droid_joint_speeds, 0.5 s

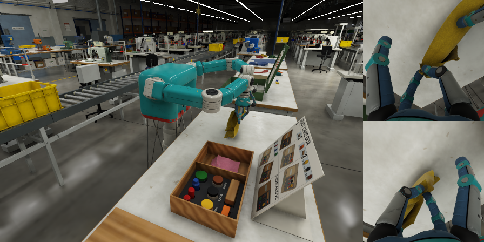R joints 85 23 -62 79 83 -99 -109, 482 -28 155, 1 0 -100, -100 1 -1, 0, tips 0 -7 124, 76 0 122, 0 6 125, -75 0 122. L joints 91 48 -74 97 -82 89 -22, 470 147 182, 1 0 -100, 0 -100 0, 0, tips 0 5 123, 75 0 122, 0 -8 123, -76 0 121. Torso joints 432. Base. Camera 555 -1097 616, -35 83 -43, 92 39 -1

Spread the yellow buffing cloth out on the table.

[0.27, 0.17, -0.04, 0.30, 0.36, -0.05, 0.27, 1.00, 0.000, 0.000, 0.000, 0.000, 0.000, 0.000, 0.000, 0.000, 0.000, 0.000, 0.000, 0.000, 0.15, 0.14, 0.11, 0.24, 0.20, 0.13, 0.17, 1.00, 0.000, 0.000, 0.000, 0.000, 0.000, 0.000, 0.000, 0.000, 0.000, 0.000, 0.000, 0.000, 0.003, 0.000, 0.000, 0.000]
